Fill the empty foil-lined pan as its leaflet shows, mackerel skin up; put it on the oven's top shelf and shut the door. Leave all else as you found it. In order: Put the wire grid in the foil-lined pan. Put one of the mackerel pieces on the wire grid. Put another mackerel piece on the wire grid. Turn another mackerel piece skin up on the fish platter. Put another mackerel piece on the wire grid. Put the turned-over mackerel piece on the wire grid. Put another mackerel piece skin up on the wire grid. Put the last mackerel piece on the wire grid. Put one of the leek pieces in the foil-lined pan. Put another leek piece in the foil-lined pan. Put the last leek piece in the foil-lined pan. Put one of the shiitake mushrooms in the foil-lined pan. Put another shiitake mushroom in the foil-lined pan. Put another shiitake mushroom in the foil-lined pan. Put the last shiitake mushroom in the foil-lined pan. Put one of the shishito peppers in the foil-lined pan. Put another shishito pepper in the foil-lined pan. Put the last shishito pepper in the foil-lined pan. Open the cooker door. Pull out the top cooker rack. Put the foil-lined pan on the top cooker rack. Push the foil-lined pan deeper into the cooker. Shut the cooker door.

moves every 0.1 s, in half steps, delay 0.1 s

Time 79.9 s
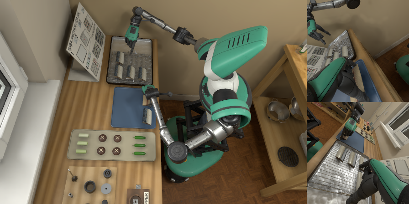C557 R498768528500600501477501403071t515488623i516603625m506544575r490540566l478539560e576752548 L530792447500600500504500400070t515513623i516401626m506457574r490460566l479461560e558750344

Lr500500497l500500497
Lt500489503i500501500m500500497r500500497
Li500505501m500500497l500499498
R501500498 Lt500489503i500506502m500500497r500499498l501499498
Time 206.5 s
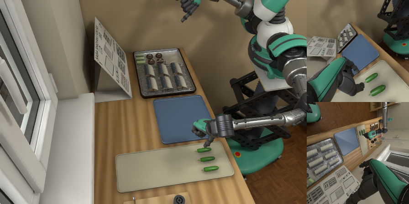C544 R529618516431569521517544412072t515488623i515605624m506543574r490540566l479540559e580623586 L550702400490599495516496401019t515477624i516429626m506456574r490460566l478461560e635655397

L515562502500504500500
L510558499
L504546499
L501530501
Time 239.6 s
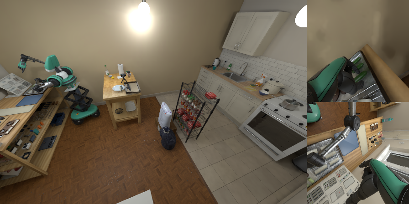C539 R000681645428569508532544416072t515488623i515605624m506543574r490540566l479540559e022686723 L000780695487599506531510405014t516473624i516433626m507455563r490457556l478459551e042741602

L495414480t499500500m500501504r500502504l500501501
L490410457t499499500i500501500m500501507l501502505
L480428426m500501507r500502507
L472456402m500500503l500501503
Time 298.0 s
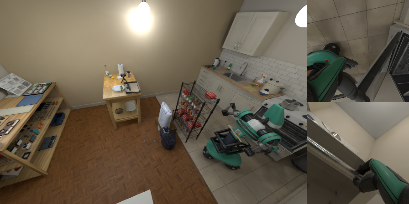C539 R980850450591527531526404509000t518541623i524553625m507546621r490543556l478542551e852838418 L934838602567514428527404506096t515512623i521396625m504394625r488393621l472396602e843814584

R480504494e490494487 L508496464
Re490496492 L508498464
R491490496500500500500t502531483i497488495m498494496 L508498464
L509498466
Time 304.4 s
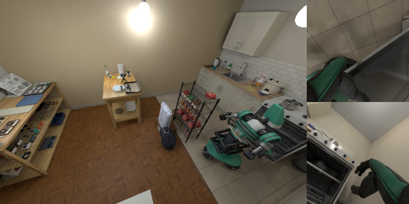C539 R951849440592524532523403508036t515521625i524572625m506572625r490540567l478539559e831824401 L913882577555532423520405475096t515512623i520392623m504394625r488393621l472396602e823820560

L477586481517508497500
L482582483517506497500i501505502
L488578484517506497500
L491572485514504496500i501506502
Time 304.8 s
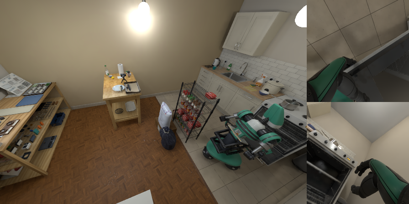C539 R951849440592524532523403508036t515521625i524572625m506572625r490540567l478539559e831824401 L907900574551540424516408463096t515512623i521392623m504394625r488393621l472396602e823823555

L493568485512504497500i501506502
L496562486512504497500i501506502
L497558488512504497500i501506502
L501550490511502498500
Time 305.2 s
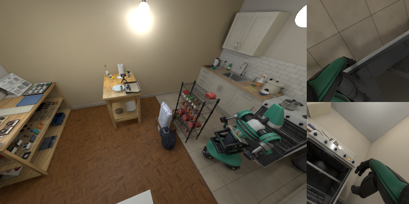C539 R951849440592524532523403508036t515521625i524572625m506572625r490540567l478539559e831824401 L905913572550545426513412455096t515512623i521394624m504394625r488393621l472396602e825826551

L502544492508502497500
L504536491506502499500i500506502
L504530491506502499500
L502524492
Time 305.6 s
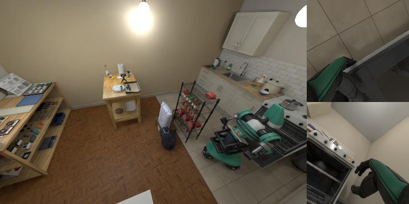C539 R951849440592524532523403508036t515521625i524572625m506572625r490540567l478539559e831824401 L904924571549550429511415448096t515512623i522395624m504394625r488393621l472396602e828828549

R500494500t500497500i500503500m500503500 L501520497503502498500
R509476504t500492500i500508500m500508500 L495514519
R520450506t500487500i500513500m500513500 L486504546i499504501
R532426510t500484500i500516500m500516500 L479488569i499501500
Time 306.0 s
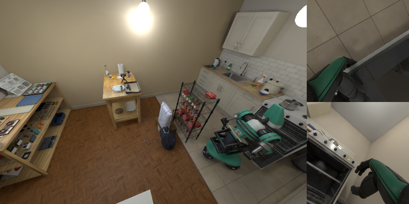C539 R951849440592524532523403508039t515520625i524574625m506574625r490540567l478539559e831824401 L904928571549552430509417445096t515512623i522396625m504394625r488393621l472396602e831830549

R536412513t500482500i500517500m500517500 L478470570i500496499
R533416512t500482499i500517500m500517500 L482436558i500495499
R524432509t500485498m500515500 L489406540i500496499
R512460504i500507499 L499390524
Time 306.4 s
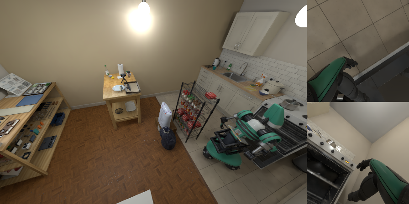C539 R959832443592524532523403508087t515496625i524598626m506597626r490540567l478539559e832825401 L900922585549552430509417445096t516512623i521395625m504394625r488393621l472396602e829827555

R506484501i500503499 L512388516
L529400508505504497500
L543414501511510495500
L553430495519516493500
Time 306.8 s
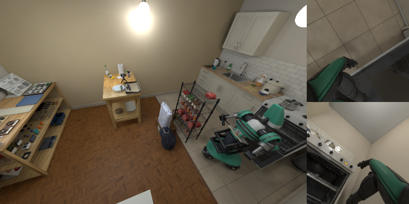C539 R960827443592524532523403508096t515488623i524605625m507606625r490540567l478539559e833825401 L901903589549553430510417445096t516512623i521394624m504394625r488393621l472396602e821819558

L558442495525520491500
L563450492530522491500
L571452489530524491500
L577454488530524491500
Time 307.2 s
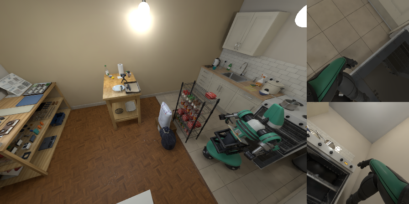C539 R960827443592524532523403508096t515488623i524605624m507606625r490540567l478539559e833825401 L912889588543563435497429430096t516512623i521394624m504394625r488393621l472396602e820817560

L581456487530522491500
L580458485530522491500
L582456484530524491500
L580456485530524491500
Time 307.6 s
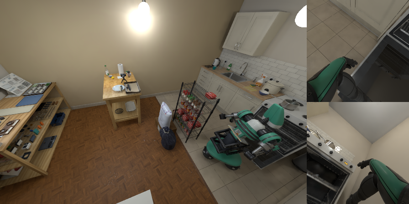C539 R960827443592524532523403508096t515488623i524605624m507606625r490540567l478539559e833825401 L928880586537573443481446418096t516512623i521394624m504394625r488393621l472396602e826819565

L581458487530522491500
L580458485530522491500
L580458485531522490500e552504534
L579456486531522490500
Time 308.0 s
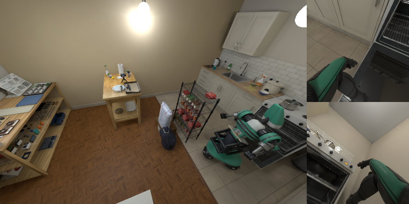C539 R960827443592524532523403508096t515488623i524605624m507606625r490540567l478539559e833825401 L945872583533582454464465413096t516512623i521394624m504394625r488393621l472396602e835821571

L579456486530522491500
L579458484530524491500
L579460484530524491500
L579458486530522491500
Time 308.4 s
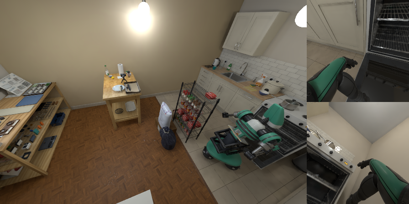C539 R960827443592524532523403508096t515488623i524605624m507606625r490540567l478539559e833825401 L961864581532589467449487415096t516512623i521394624m504394625r488393621l472396602e847822577

L579458486530522491500
L578458485531522490500
L578460485531522490500
L578458485530522491500
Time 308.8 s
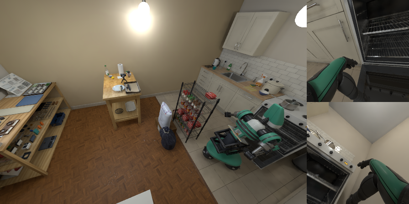C539 R960827443592524532523403508096t515488623i524605624m507606625r490540567l478539559e833825401 L977856578533593482435508424096t516512623i521394624m504394625r488393621l472396602e860822581

L578458485530524491500e565490509
L578458485530524491500e563488506
L577460488531522490500e561490500
L577462488531522490500
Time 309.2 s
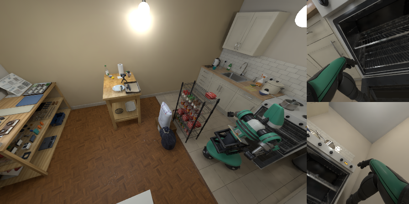C539 R960827443592524532523403508096t515488623i524605624m507606625r490540567l478539559e833825401 L993848576536593496425527440096t516512623i521394624m504394625r488393621l472396602e874821582

L577466488530522491500
L576470490530524491500
L577476495530522491500
L584488502521518492500
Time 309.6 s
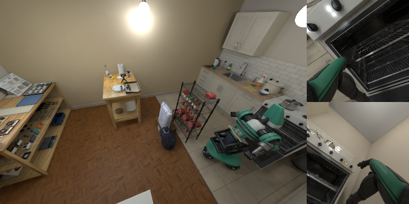C539 R960827443592524532523403508096t515488623i524605624m507606625r490540567l478539559e833825401 L999840574543590510419543460096t516512623i521394624m504394625r488393621l472396602e886819581

L587496507513512494500
L560502505
L524500501503502498500
R498498501
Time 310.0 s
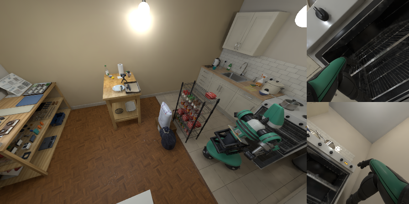C539 R960827443592524532523403508096t515488623i524605624m507606625r490540567l478539559e833825401 L999839575547587516417549473096t516512623i521394624m504394625r488393621l472396602e899817576

L499500498499500498500
hold
hold
hold
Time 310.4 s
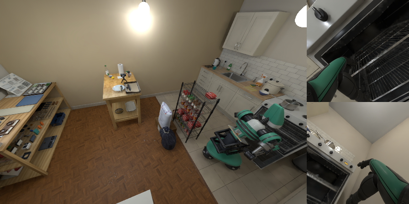C539 R960827443592524532523403508096t515488623i524605624m507606625r490540567l478539559e833825401 L999839575547587516418550473096t516512623i521394624m504394625r488393621l472396602e899817576

L499500498
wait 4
L542514514
L582526527
L599534530
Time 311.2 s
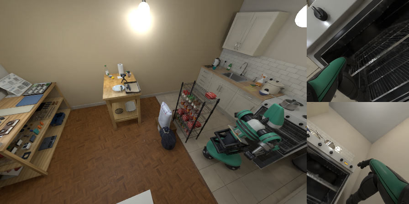C539 R960827443592524532523403508096t515488623i524605624m507606625r490540567l478539559e833825401 L999840576547587516418550473096t516512623i521394624m504394625r488393621l472396602e901817574

L589532530
L567534524
L543536516
L519530507
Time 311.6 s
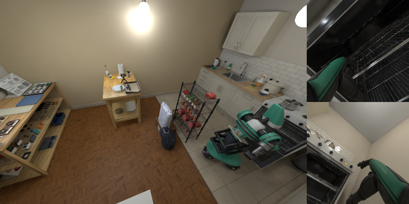C539 R960827443592524532523403508096t515488623i524605624m507606625r490540567l478539559e833825401 L999847582547587516417550473096t516512623i521394624m504394625r488393621l472396602e919808563

hold
hold
L500498500
hold
